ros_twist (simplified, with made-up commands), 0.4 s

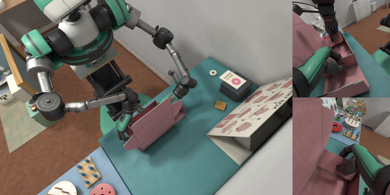R 513 -106 802, 31 1 -95, 1 -100 0, 26, tips 15 28 124, 24 67 125, 6 72 125, -10 41 61, -21 39 57. L 493 107 778, -20 -24 -95, -3 97 -24, 0, tips 15 -40 123, 28 -51 126, 5 -53 126, -10 -43 56, -22 -42 50. Camera 921 -145 1633, -53 23 -82, 60 78 -17

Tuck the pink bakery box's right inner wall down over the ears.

right_twist: {linear: {x: 0.000, y: -0.005, z: -0.009}, angular: {x: 0.00, y: 0.00, z: 0.00}}
right_gripper: {position: 0.012}
right_thumb: {thumb_x: 0.000, thumb_y: 0.000, thumb_z: 0.000}
right_index: {index_x: 0.000, index_y: 0.000, index_z: 0.000}
right_middle: {middle_x: 0.000, middle_y: 0.000, middle_z: 0.000}
right_ring: {ring_x: 0.000, ring_y: 0.000, ring_z: 0.000}
right_little: {little_x: 0.000, little_y: 0.000, little_z: 0.000}
left_twist: {linear: {x: 0.000, y: 0.000, z: 0.000}, angular: {x: 0.00, y: 0.00, z: 0.00}}
left_gripper: {position: 0.000}
left_thumb: {thumb_x: 0.000, thumb_y: 0.000, thumb_z: 0.000}
left_index: {index_x: 0.000, index_y: 0.000, index_z: 0.000}
left_middle: {middle_x: 0.000, middle_y: 0.000, middle_z: 0.000}
left_ring: {ring_x: 0.000, ring_y: 0.000, ring_z: 0.000}
left_little: {little_x: 0.000, little_y: 0.000, little_z: 0.000}
